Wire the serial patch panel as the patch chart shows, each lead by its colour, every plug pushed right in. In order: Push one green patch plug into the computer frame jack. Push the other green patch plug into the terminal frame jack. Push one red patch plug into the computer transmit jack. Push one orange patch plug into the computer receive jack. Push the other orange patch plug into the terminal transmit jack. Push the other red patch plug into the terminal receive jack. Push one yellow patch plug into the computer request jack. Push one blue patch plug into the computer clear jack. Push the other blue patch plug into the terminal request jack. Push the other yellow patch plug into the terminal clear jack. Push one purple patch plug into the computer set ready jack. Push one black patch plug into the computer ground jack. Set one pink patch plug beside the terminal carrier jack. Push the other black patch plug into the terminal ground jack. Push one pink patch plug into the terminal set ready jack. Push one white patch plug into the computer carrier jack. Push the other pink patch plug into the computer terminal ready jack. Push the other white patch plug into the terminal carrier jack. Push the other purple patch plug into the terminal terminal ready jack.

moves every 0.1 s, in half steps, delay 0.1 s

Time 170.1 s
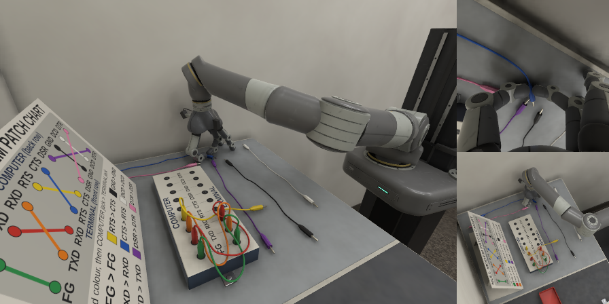C527 R483597428505600506565492576003t500482657i530602673m500509659r470602673e556543363

R525434503t500510495m500484490
R536412504i500499500m500483489r500499500
R544400507t500511495i500498501r500498501
R550394507i500497501m500482488r500497501
R551396508e540428507
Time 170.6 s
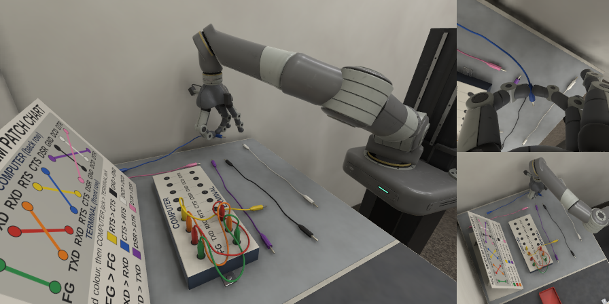C527 R492575429504600505565494576002t500483657i530599674m500509660r470599674e562529363

R551396505501494498500t500511494i500497501m500481487r500497501e543428509
R549398504501486498500e549422514
R545408503498470499500i500498501r500498501e555420520
R538422503500454497500
R532432501501448498500
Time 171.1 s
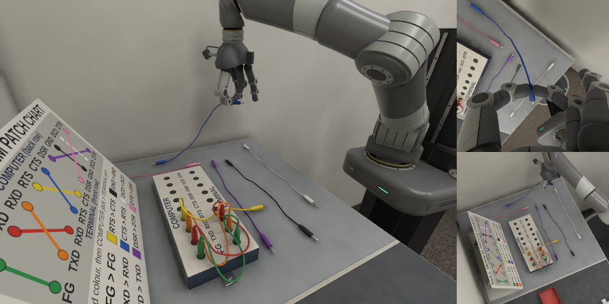C527 R505548430502600505551494586002t500483657i530596676m500509660r470596676e575507366

R528438498501446498500
R527442497500446497500
R524446498498448499500
R522448496500448500500
R522450494500446500500e549458535
